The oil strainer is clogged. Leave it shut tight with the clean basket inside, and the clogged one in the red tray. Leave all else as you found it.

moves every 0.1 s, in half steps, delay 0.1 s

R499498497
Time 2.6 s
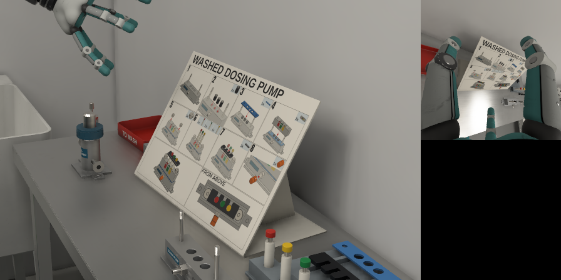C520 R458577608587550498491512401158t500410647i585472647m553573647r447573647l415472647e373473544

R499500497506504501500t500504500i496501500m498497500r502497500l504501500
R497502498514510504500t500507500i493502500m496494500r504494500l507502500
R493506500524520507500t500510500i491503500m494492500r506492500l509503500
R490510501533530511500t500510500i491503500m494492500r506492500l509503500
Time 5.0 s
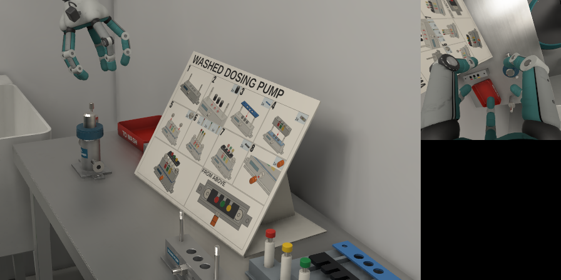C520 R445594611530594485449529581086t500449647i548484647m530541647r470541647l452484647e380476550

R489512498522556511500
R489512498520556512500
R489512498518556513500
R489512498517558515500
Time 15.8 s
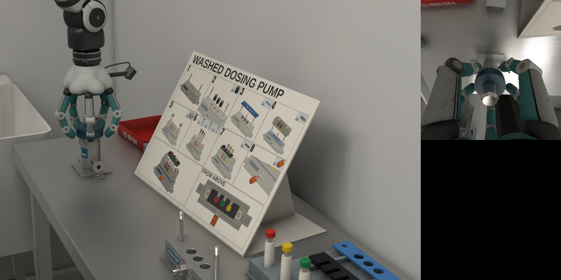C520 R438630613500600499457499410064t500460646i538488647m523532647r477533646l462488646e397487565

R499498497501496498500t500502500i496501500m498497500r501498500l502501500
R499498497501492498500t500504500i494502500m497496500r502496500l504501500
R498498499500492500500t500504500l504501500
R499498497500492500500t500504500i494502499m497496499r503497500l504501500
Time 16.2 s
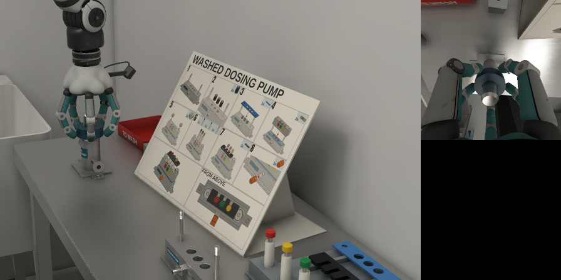C520 R438630613501600500460500408058t500463646i534489647m521529647r478530646l464488646e397487565

R499498497500492500500t500499500i494502500m497496500r503497500l499500500
R498498496500486500500t500501500i498501499m499499500r501499500l501501500
R498498496500452500500t500505498i493502497m496494498r504495498l508503497
R499498497502416501500t500510496i487504494m493490495r507490495l514505495
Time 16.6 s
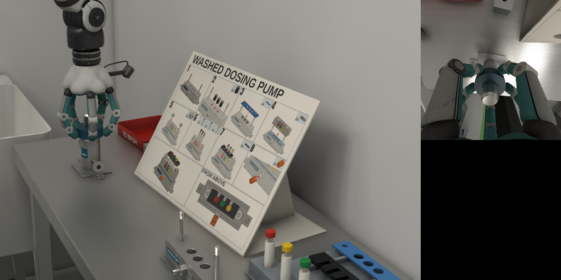C520 R438629613501600500471500404055t500463647i533490647m520528647r479529647l465488647e397487565

R499498497500400500500t500512496i483504493m492487494r509488494l516506494
R499496497500398500500
R498496496500398500500i484503494
R498496496500398500500
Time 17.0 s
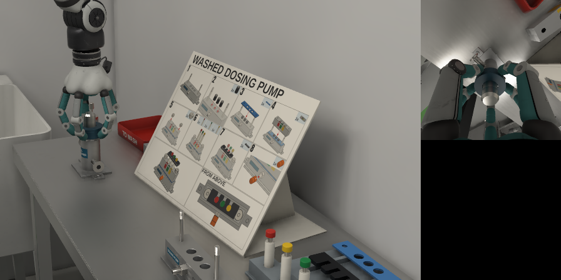C520 R438630613500600500543500410052t500465646i532491646m519527646r480528646l466489646e397487564

R498496496500396500500r507489495
R498496496500396500500
R498496496500398500500
R499496495500398500500
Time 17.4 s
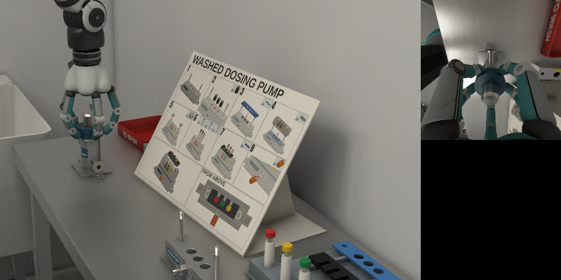C520 R438629613500600501594500466052t500465646i532490647m519527646r480528646l466489646e397487564

R499496495500398500500
R499496495500398500500i483502493l515504494
R499496495498396499500
R499496495498396499500
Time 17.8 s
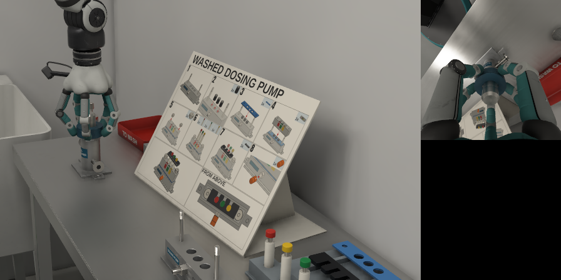C520 R438629613500600501591500540052t500465646i532490647m519527646r480528646l467489646e397487564

R499496495500398500500
R500496493500398500500
R500496493500398500500
R501496494500396500500
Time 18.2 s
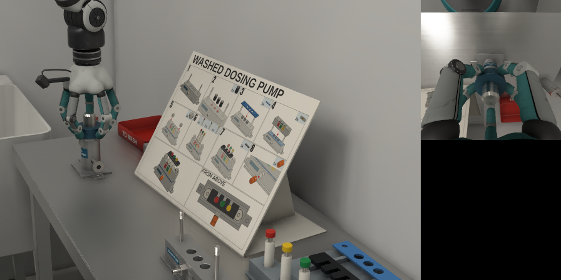C520 R438629613499600500537500593053t500465646i532490646m519527646r480528646l467489646e397487564

R501496494500396500500
R501496494498396499500
R500496496501394498500
R500496496501392498500
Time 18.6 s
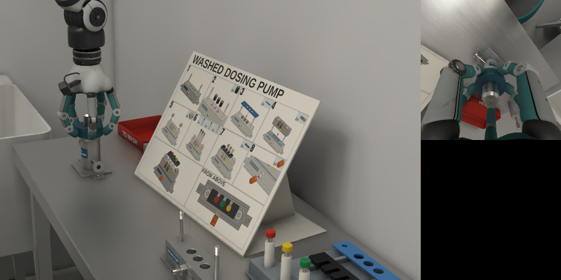C520 R438629613499600499461500592053t500465646i532491646m519527646r480528646l466490646e397487565

R502496497500392500500
R502494497500392500500
R502494497501392498500
R502494497501394498500i483501494m494487494r506488495l516503494
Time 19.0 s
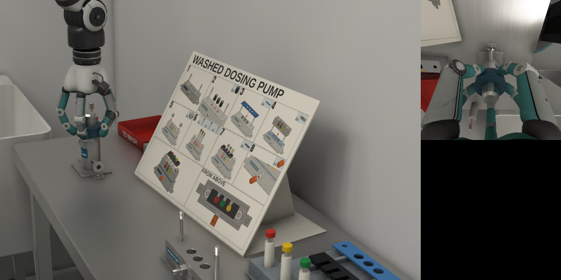C520 R438629613499600499406500535053t500465646i532491646m519528646r480528646l466490646e397487564

R502492497500396500500
R502492497500398500500
R501492498501402498500
R501492498501436498500
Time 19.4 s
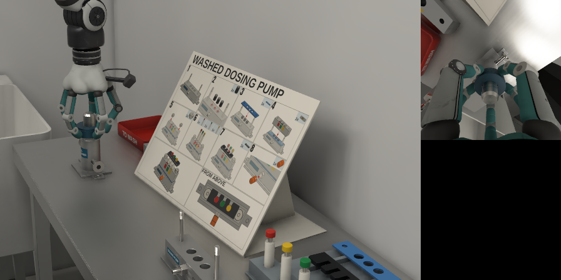C520 R438629613500600499409500459053t500465646i532491646m519527646r479528646l466489646e397487564

R501492498500476500500
hold
hold
R499498497
hold
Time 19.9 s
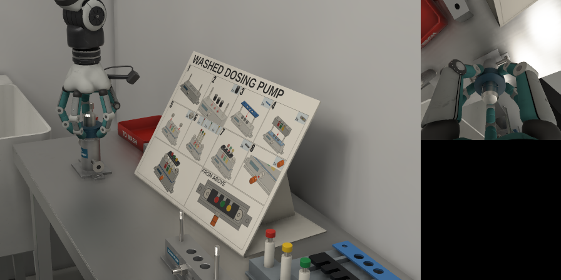C520 R438629613500600499418500442053t500465646i532490647m519527646r479528646l466489646e397487564

hold
Ri483500494m495488495l515504495
R499498497
hold
Rl516504494
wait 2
R499496497500502500500t500505498i491500497m497494498r503494498l508502497
R501494498500506500500t500501500i499500500m499500500r500500501l501500500
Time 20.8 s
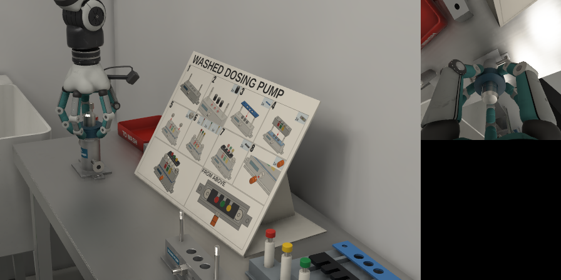C520 R438629613500600499418500443053t500465646i532490647m519527646r479528646l466489646e397487564

R501494498500508500500t500499500i501500500m500501500r500501500l499500500
R501496498500514500500r499500500
R498496499500548500500i501500499m501500499r499500499
R498498499500584500500t500499500l499499500
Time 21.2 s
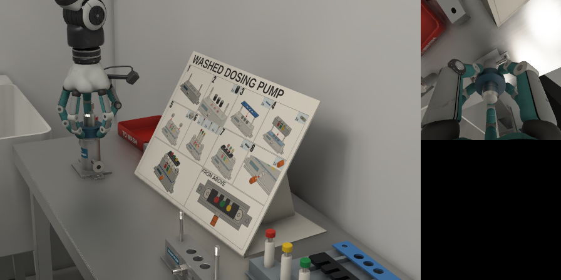C520 R438629613500600499412500452057t500463646i533490647m520529647r478530647l464489647e396486564

R498500499500600500500t500497500i503499500m501502500r498502500l497498500
R499500497500602500500m501502500r498502500l498499500
R499498497500602500500r499501500
R499498497500604500500
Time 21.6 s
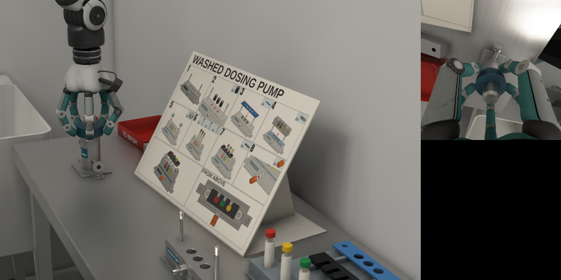C520 R438629613500600499403500524061t500461646i536489647m522530646r477531646l462488647e397487564

R499500497500604500500i502499500m501502500
R498500496500604500500r500501500
R499498497501602498500
R499496497501602498500
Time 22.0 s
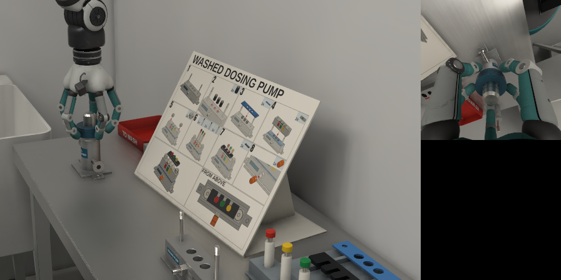C520 R438629613500600499448500585063t500461646i538488647m523532646r477532646l462488647e397487565

R498498499500604500500m501500500
R499498497502604501500
R499498497502602501500
R499498497500602500500
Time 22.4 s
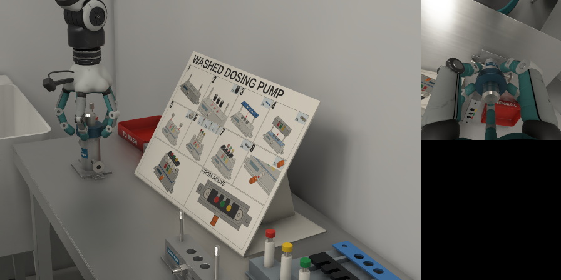C520 R438629613500600500523500597063t500461646i538488647m524532646r477532646l462488647e397487564

R499498497500604500500
R499498497500604500500
R499498497500602500500
R499498497500602500500
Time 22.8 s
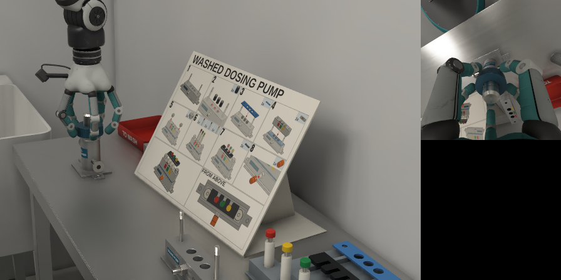C520 R438629613500600500585500553063t500461646i538488647m524532646r477532646l462488647e397487564

R499498497500604500500
R498498496500604500500
R498498496500602500500
R499498497501602498500
